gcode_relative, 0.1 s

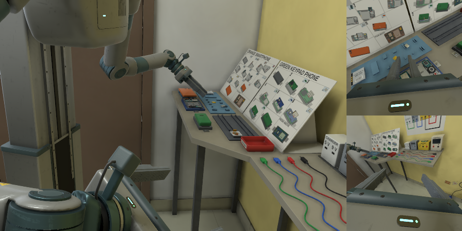R 408 -354 165, 41 85 -34, 77 -52 -36, 128. L 279 747 64, 78 0 -63, -5 -100 -6, 27. Base. Camera 478 -790 470, -21 92 -33, 97 24 4

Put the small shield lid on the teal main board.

T2 G91 G1 X8.5 Y-2.3 Z0.7 A0.8 B0.6 C-3.9 S27.0
